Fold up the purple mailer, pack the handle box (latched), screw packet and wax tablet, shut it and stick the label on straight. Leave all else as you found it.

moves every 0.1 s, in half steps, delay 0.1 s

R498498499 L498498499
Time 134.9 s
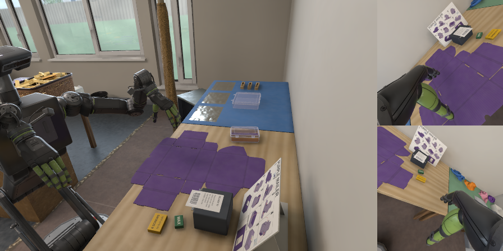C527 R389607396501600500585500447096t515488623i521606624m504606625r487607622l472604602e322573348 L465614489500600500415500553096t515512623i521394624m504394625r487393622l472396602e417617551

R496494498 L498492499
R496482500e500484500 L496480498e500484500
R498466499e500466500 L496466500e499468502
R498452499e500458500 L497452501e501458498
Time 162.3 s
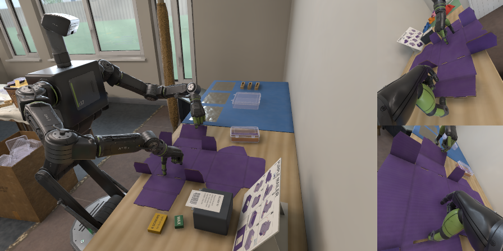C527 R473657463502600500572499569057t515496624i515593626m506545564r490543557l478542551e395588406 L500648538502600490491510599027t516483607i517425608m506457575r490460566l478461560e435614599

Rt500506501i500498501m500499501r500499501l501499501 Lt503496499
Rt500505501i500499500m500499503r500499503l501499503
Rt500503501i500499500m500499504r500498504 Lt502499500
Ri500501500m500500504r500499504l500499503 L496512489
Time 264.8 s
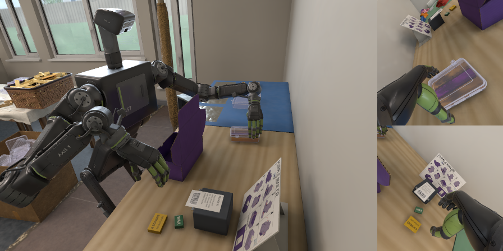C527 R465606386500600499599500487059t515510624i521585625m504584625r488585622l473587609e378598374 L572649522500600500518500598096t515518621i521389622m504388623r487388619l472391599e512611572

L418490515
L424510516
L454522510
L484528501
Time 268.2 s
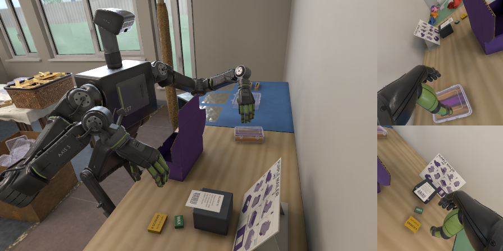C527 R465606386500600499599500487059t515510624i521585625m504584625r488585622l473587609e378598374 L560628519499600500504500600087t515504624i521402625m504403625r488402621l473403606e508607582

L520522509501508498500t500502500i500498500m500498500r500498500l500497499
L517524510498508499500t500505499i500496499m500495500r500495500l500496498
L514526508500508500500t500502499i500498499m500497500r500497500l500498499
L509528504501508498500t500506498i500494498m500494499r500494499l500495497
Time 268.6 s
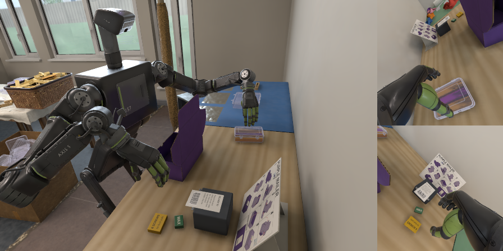C527 R465606386500600499599500487059t515510624i521585625m504584625r488585622l473587609e378598373 L565633522500600500510500600096t515509624i521398625m504398625r487397622l472398604e509607579

L505530503501508498500t500502499i500498500m500499500r500499500l500499499
L499534502500508500500t500507497i500494497m500494497r500494497l500496497
L497532501500506500500m500495498l500496497
L497538501500504500500i500494497
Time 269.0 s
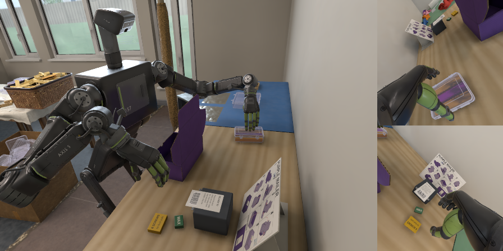C527 R465606386500600499599500487059t515510624i521585625m504584625r488585622l473587609e378598374 L567640522500600500516500599096t515514622i521393624m504393625r487392621l472395602e510609577

L497544501
L497548501i500494497
L499548502
L500532500
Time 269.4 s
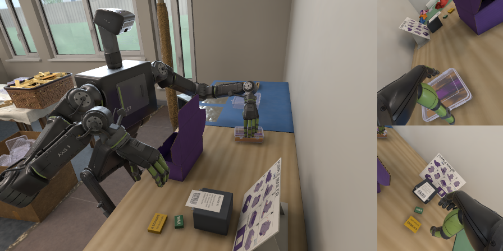C527 R465606386500600499599500487059t515510624i521585625m504584625r488585622l473587609e378598374 L567650522500600500518500598096t515518620i521392623m504389623r487388618l472391599e508612576

L497514501t500499500i500497498
Lt500499500i501496497
Li501499499m500503501r500501501l500503502
Li500504502m500513503r500511503l500510506
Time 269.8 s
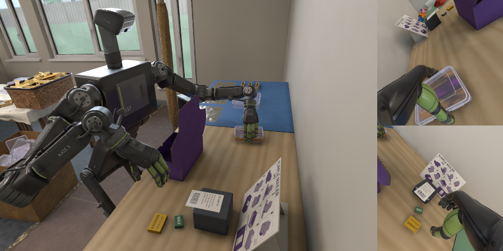C527 R465606386500600499599500487059t515510624i521585625m504584625r488585622l473587609e378598374 L567654522500600500518500598096t515518620i521390622m504389623r487388618l472391599e508613575

Lm500512502
Lm500510501r500509502l500507504
Lm500505500r500507501l500496498
Lt500497501i500502501m500501500r500504500l500494497
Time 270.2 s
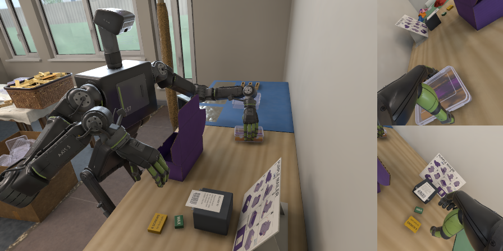C527 R465606386500600499599500487059t515510624i521585625m504584625r488585622l473587609e378598373 L567654522500600500518500598096t515517620i521393624m504401625r487399621l472399604e508613575

Lt500492502i500504501m500501500l500496498
Lt500491503i500506502
Li500507502m500502500l500501501
hold
hold
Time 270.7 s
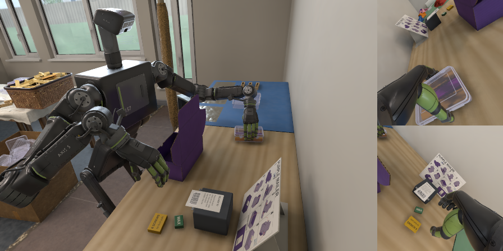C527 R465607386500600500599500487059t515510624i521585625m504584625r488585622l473587609e378598373 L567654522500600500518500598096t515515621i521393624m504403625r487403621l472395602e508613575

Lm500501500
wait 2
L499500502
L499496502
L499492502
L498488499r500502500
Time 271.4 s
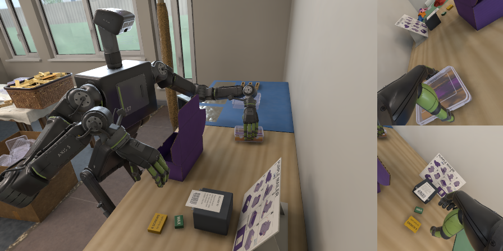C527 R465607386500600500599500487059t515510624i521585625m504584625r488585622l473587609e378598374 L567654522500600501518499598096t515515622i521393624m504403625r487402621l472395602e508613575

L498484499
L498480499t499492502i500509503m500502501
L498480499t498490502m500503500
L498480499
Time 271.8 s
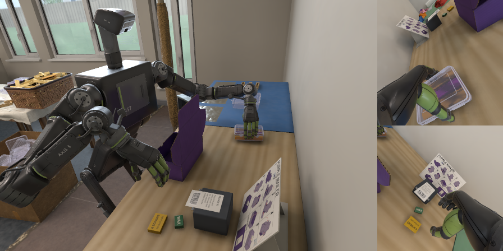C527 R465606386500600499599500487059t515510624i521585625m504584625r488585622l473587609e378598373 L567652522500600500518500598096t516515622i521393624m504402625r487403621l472395602e508612576

L497484501t498489502i500510503m500504500r500503501
hold
Lt499488502i500513504m500506500r500505501
hold
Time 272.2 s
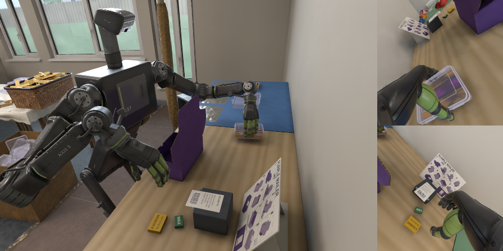C527 R465606386500600499599500487059t515510624i521585625m504584625r488585622l473587609e378598374 L567649522500600500518500598096t515513622i521392623m504402625r487402621l472395602e508612576

L498496499t498486502i499515504m500507500r500504501
L496468498
L494428495500498500500t497485502i500516504m500508500
L485404489501488498500
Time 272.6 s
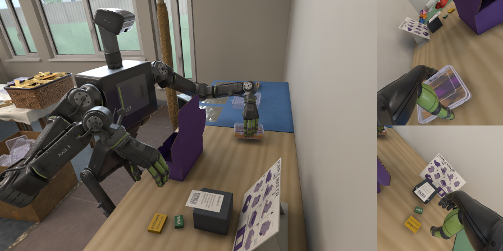C527 R465606386500600499599500487059t515510624i521585625m504584625r488585622l473587609e378598374 L567647522500600500518500598096t516511623i520393624m504401625r487401622l472395602e509611576

L473404481498480499500t496484502i501517504m500511500r501506501
L464408477500476500500
L463410474500474500500t496482502i500517504
L464410473500474500500t496480502m500512500
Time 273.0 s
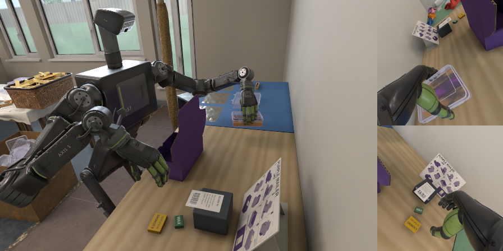C527 R465606386500600499599500487059t515510624i521585625m504584625r488585622l473587609e378598374 L562627518500600500505500600096t516511623i521395624m504401625r488400622l472395602e509606580

L462412472500476500500
L460412473499476502500t496478503i500518505r500507501l500501500
L460412473497474501500
L461412471498474499500t496476502i500521505m500513500l500499500
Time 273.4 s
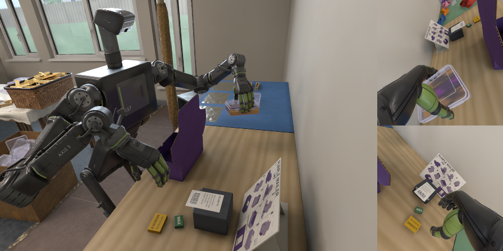C527 R465606386500600499599500487059t515510624i521585625m504584625r488585622l473587609e378598373 L554608512500600501486499599096t516511623i521393624m504400625r488400622l472396602e512601582

L461412471500474500500t497474503i500524506l500498499
L461410471499474502500t498472503e533446486
L461410471499474502500e532430493
L460412473500476500500t498470503i499524505m500513500e530422492
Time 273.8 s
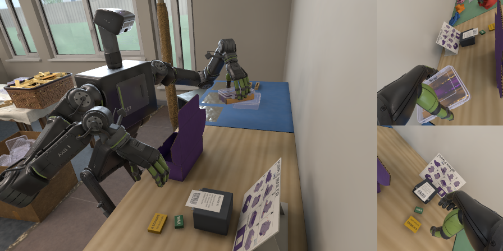C527 R465606386500600499599500487059t515510624i521585625m504584625r488585622l473587609e378598374 L545589506500600500466500594096t514513622i521393624m504401625r488401622l472395601e518592579

L460412473500476500500e529422485
L473436483498482499500e519444482
L488470492
L497494501
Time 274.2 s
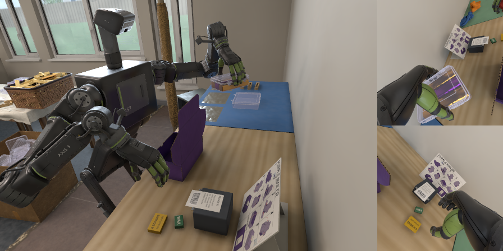C527 R465606386500600499599500487059t515510624i521585625m504584625r488585622l473587609e378598373 L538572500501600501451500587096t514512622i521394624m504401625r488401622l472395601e524576576

hold
hold
hold
hold
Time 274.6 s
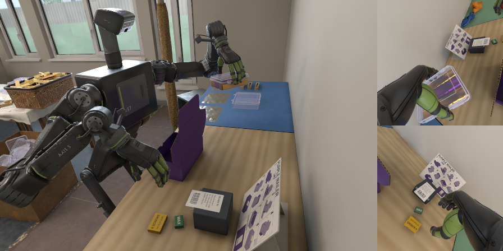C527 R465606386500600499599500487059t515510624i521585625m504584625r488585622l473587609e378598374 L538572501500600500451500587096t514513622i521395624m504401625r488401622l472395601e524576576

Lt499471503r500507501
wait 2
B499500500
B492500503
B480501506
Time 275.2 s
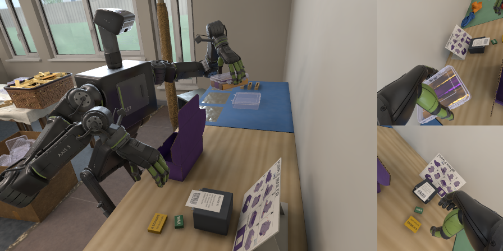C527 R465607386500600500599500487059t515510624i521585625m504584625r488585622l473587609e378598374 L538572501500600500451500587096t515512623i521394624m504401625r487401622l472395601e524576576

L490494507500500500500 B468501510
B458501513
B449501517
B442501518
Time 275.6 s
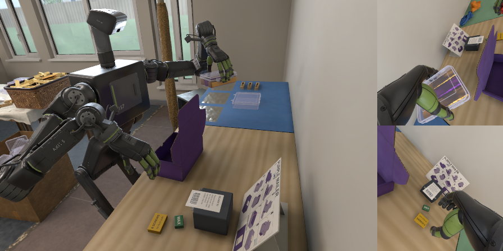C527 R456606396500600499600500490059t515510624i521585625m504584625r488585622l473587609e370598380 L524572514500600500448500585096t515512623i521394624m504401625r487401622l472395601e511576586

B439501519
B438501520
Lt499472503 B439501520
B442501518
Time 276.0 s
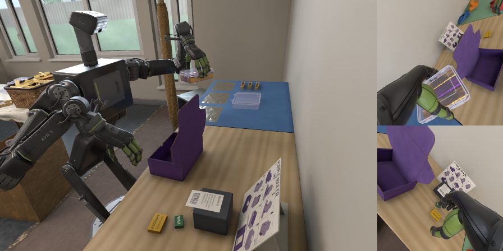C527 R439606414500600499600500496059t515510624i521585625m504584625r488585622l473587609e355598391 L500572535500600500443500582096t515512623i521394624m504401625r487401622l472395601e483576605

B448500516
B456500514
B467501511
B478501507
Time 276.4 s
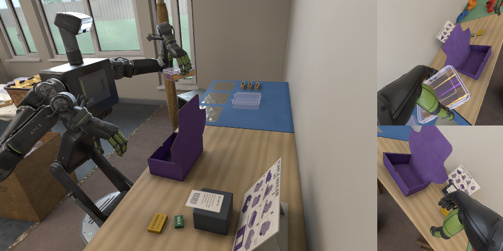C527 R424606426501600499600499501059t515510624i521585625m504584625r488585622l473587609e342598401 L479572550500600500439500579096t515513623i521394624m504401625r487401622l472395601e458576621

B490500503
hold
Lt498473503m500514501
hold
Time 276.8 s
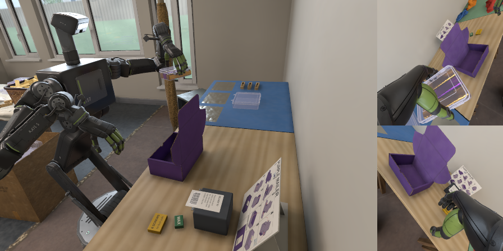C527 R422606428500600499600500502059t515510624i521585625m504584625r488585622l473587609e338598403 L477572553500600500438500579096t515513623i521395624m504401625r487401622l472395601e451576625

hold
hold
L494492475500496500500e513486486
L498496446500492500500e527480464
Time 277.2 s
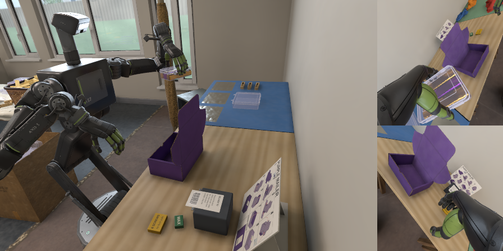C527 R422606428500600499600500502059t515510624i521585625m504584625r488585622l473587609e338598403 L476572552500600500438500578096t515513623i521395624m504402626r487401622l472395601e452576625

L499520429501490498500
L498546422500488500500
L496558419500486500500
L494558422499484497500
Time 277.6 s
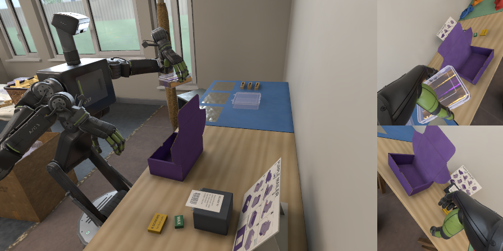C527 R422607428500600500600500502059t515510624i521585625m504584625r488585622l473587609e338598403 L476580534499600501430499572096t515513623i521395624m504402626r487401622l472395601e459577612

L496558423499484497500
L496558423500486500500
L497558421500486500500
L498560422498484499500
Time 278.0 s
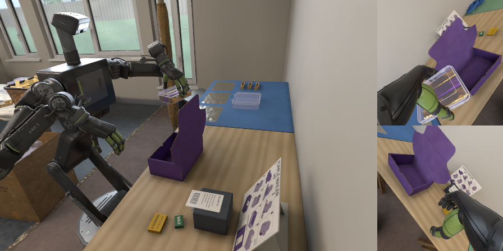C527 R422606428500600499600500502059t515510624i521585625m504584625r488585622l473587609e338598403 L476592519500600501424499564096t515513623i521395624m504402626r487401622l472395601e463582602

L498560424499484497500
L496558423501486498500
L496558423500486500500
L497560426498486499500
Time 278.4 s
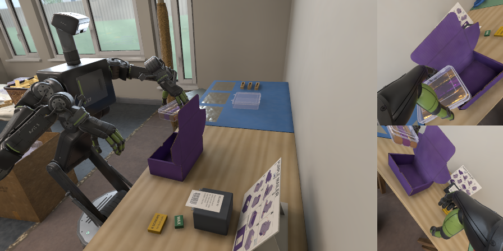C527 R422607428500600499600500502059t515510624i521585625m504584625r488585622l473587609e338598403 L476606501500600501417500555096t515513623i521395624m504402626r487401622l472395601e465588586

L498558427499486497500
L498556427501486498500i500524505r501507501
L499550436500486500500
L498542446498488499500
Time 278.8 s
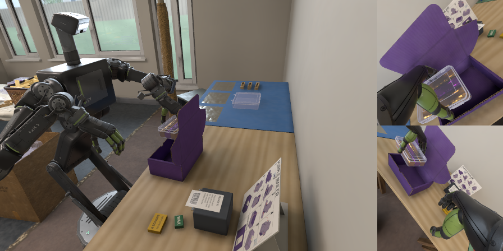C527 R422607428500600500600500502059t515510624i521585625m504584625r488585622l473587609e338598403 L475619484500600501411500546096t515513623i521394624m504402626r488401622l472395601e463594569

L498530462498492499500
L499518478
L500506491500498500500
L500500500e502494496
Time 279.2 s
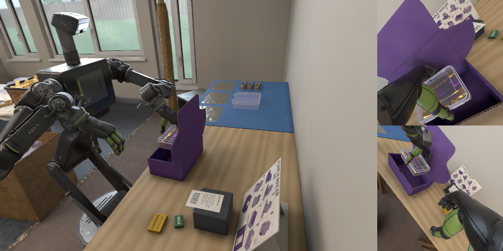C527 R422607428500600500600500502059t515510624i521585625m504584625r488585622l473587609e338598403 L475626476500600501409500541096t515513622i521394624m504402626r488401622l472395601e461598560

hold
L499496502498500499500
hold
L500502504
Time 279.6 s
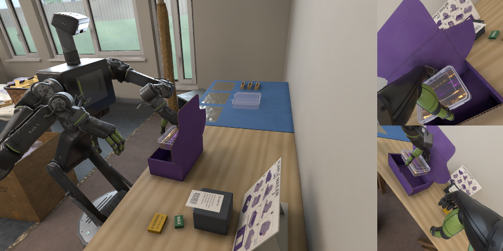C527 R422607428500600500600500502059t515510624i521585625m504584625r488585622l473587609e338598403 L475626475500600500409500541096t515513622i521394624m504402626r488401622l472395601e461597560

L505528504
L507558503
L505572503i499526505
L503570503
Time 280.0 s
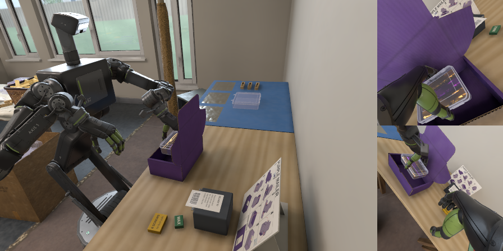C527 R422607428500600500600500502059t515510624i521585625m504584625r488585622l473587609e338598403 L476635476500600500409500541096t515513622i521394624m504402626r488401622l472395601e460600561

L499562502
L499550502e491518505
L498536504e495510502
L498526504
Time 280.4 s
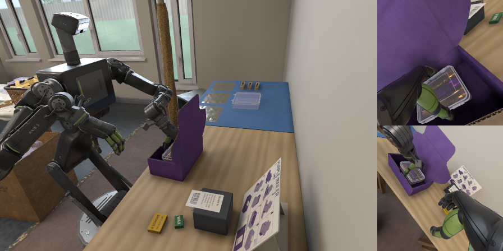C527 R422607428500600500600500502059t515510624i521585625m504584625r488585622l473587609e338598403 L477648476500600500409500541096t515513622i521394624m504402626r488401622l472395601e457607563

L499522502
L499520502
L498512504
hold
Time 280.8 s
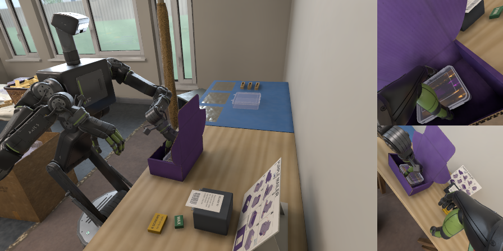C527 R422606428500600500600500502059t515510624i521585625m504584625r488585622l473587609e338598403 L477653476500600500409500541096t515513622i521394624m504402626r488401622l472395601e456609563

hold
hold
Rt500497500i500503500m500502500r500499499
Rt500491501i501509501m500507501r500484495l501493501
Rt500484500i502517500m501515501r501462477l504469495
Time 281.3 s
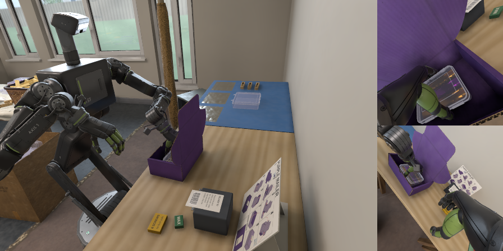C527 R422607428500600500600500502060t515509624i521585625m504584625r488585622l473587609e338598403 L477653476500600500409500541096t515513622i521394624m504402626r488401622l472395601e456609563

Rt500482499i503516499m502518500r502459458l506453473
Rt500487498m502515499r503473455l505463457
Ri501504499l502484461
Ri500502499r500499489l501499479
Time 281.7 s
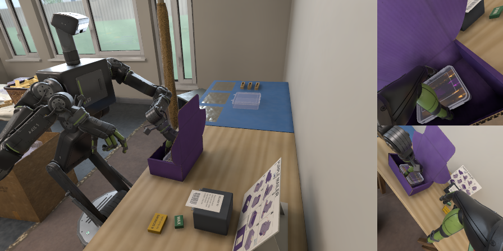C527 R422607428500600500600500502096t515490624i524604625m506603626r490541581l478540584e338598403 L477653476500600500409500541096t515513622i521394624m504402626r488401622l472395601e456609563

Rr500500497
Rr500501496l500500495 L499496502500500500500
Rr500500498l500500498
Rr500500498l500500498 L499498502
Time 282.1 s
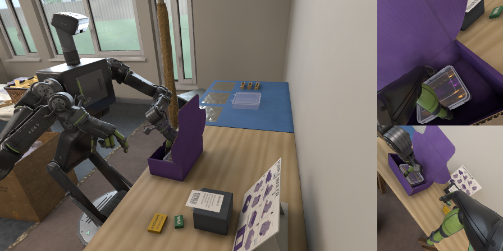C527 R422607428500600500600500502096t515488623i523602625m506606625r490539569l479539562e338598403 L477653476499600500409499541096t515513623i521394624m504402626r488401622l472395601e456609563

Rr500500499l500501499
hold
L499496502
L499496502500500500500
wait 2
R517490486500504500500t500501500i500502499 L499498502t498480503i499519504m501510500r500506501
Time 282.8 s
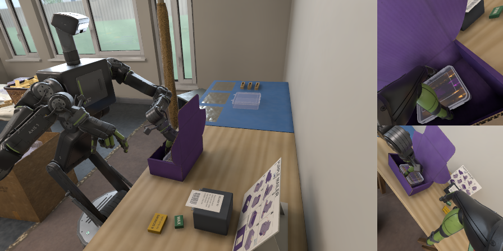C527 R422607428500600500600500502096t515488623i523602626m506606625r490540567l479539560e338598403 L477653475499600500409499541096t515513623i521395624m504402626r488401622l472395601e456609563

R537488467500506500500t500507502i500499500m500497500r500501499l500500499 L498494504t499493502i500506502m500503500r500502500
R550510453500510500500t500504501i500501500m500496500 L498472504499500497500t500501500i500499499m500499500r500499500l500499499
R555536448500512500500t500512503i500499500m500495501r500500499 L498446504t500502499i500497498m500497500r500497500l500497498
R556546446498512499500t500502500i501502499m500496500l501500500 L494426508t500502499i500494497m500495500r500495500l500496497
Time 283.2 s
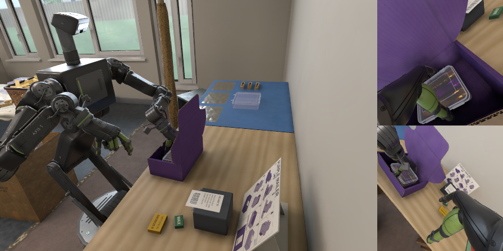C527 R429607421500600500600500497094t515492624i523598627m506604625r490540566l478539559e344599403 L477650476500600500409500541096t515516622i521394624m504401626r488401622l472394601e456608563

R556548446498514499500t500503500i501500499m500496500 L492418518t500495502i500499500m500496499l500503502
R556550446498514499500t500500499i501503498m500497499r500500501 L493428543500506500500t500486504i500506502m500501499r500499500
R557550447499514497500t500502499i500498498m500496499 L496440566500512500500t500475506i500513505m500508500r500502500l500507505e522472563
R557550447499514497500t500503500i500498498m500495500 L498456581501514503500t500496501i500504502m500501500r500502500l500502501
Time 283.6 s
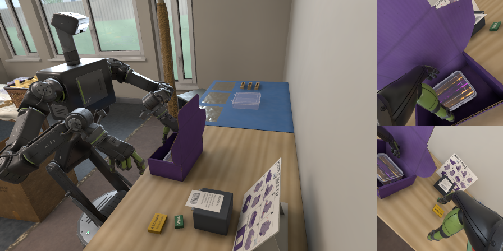C527 R441618408499600500599501487085t515497625i524595627m506599625r490540566l479539559e351603405 L476634480501600500409501542096t515512623i521393623m504397625r488396622l472395601e460603567

R557550447498514499500t500505501i500504499m500497501r500500499 L500464586501514503500t500502499i500505501m500501500r500504500l500501501
R556550446498512499500t501519501i500499501m500490500r500500497l500500498 L499468588502514501500t500503500i500504501m500500499l500503502
R553554447498512499500t500503500i500496499m500495500r499500500l500499500 L501468589500514500500t500501499i500503500m500504500r500503500l500499500
R543564458498512499500t500499499i500492499m500495500r500500501l500500501 L499468588499514502500i500503499r500503500l500505503
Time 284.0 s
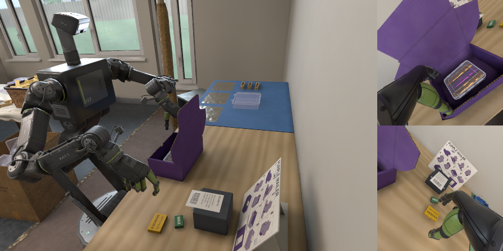C527 R456631394499600501597501477069t515509626i524595627m506590625r490540565l479539558e363607410 L476625500501600500415501553087t515503625i521402626m504402625r488401622l472399604e461597590

R533566471499510497500t499496499i500495498m500499500 L499470588499514502500m500505500r500504500
R516544485t500506499i500503500m500495499r500501500l500501500 L499470588500514500500t500500499i500503499r500504500l500504502
Rt500501500i500499500m500499500l500499500 L499470588502514501500t500495499i500505500m500505500r500504500l500505502e473462593
Rl500499500 L500468586502514501500t500497499i500505500r500504500
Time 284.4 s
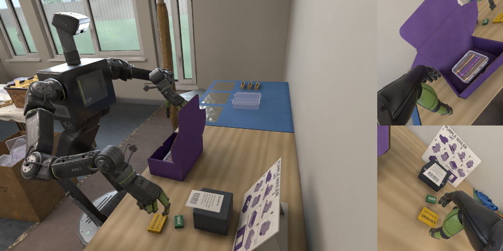C527 R462642389499600501596501471066t515507625i524589625m506587625r490540566l479539560e366610412 L476620517501600499420501561083t515503625i521405625m504406625r488405622l472404606e458594606

L500468586500514500500t500496500i500506500m500505500r500504500l500505502
R500498500m500501500 L500470586499514502500t500495500m500504500r500504500
Ri500499500 L500470586499514502500t500494500i500505500m500505500r500504500l500504500
L500468586500514500500t500495500i500504500m500504500r500504500l500503500
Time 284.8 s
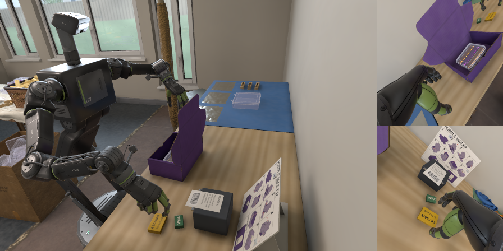C527 R462642389500600500596500471067t515506625i524588626m506587625r490541566l479539560e366610412 L476613536500600500428500569072t515498624i521412625m504411625r488409622l473410609e448584627

L500470581500512500500t500495500r500504500
L499482550500508500500t500492500i500505500m500502500r500503500
Lt500497500i500501500m500501500
L500498500i500499500
